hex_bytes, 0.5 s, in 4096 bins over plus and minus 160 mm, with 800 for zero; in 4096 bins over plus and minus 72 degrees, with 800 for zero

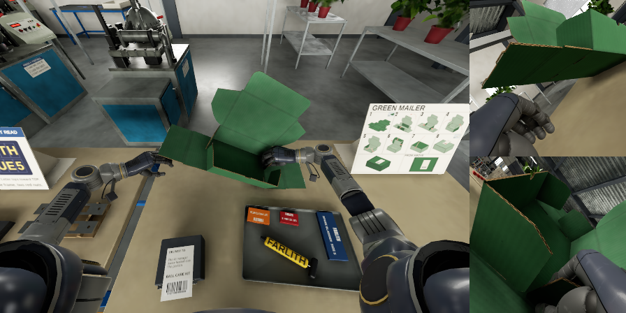R 140 576 437, -60 77 20, -79 -61 -4, 0, tips 16 39 124, 21 51 126, 5 51 124, -12 52 121, -28 52 110. L -284 530 377, 49 81 33, -66 59 -47, 36, tips 15 -21 124, 21 -72 125, 4 -73 125, -13 -73 122, -28 -75 109. Base. Head 0 50. Camera 1377, 0 77 64, 100 0 0

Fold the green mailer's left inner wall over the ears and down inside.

80181081190B8057D6FF080080080080080080080080080080080080080080080080C67985F8C18878B39E9800800800800800800800800800800800800800800800800800800800800
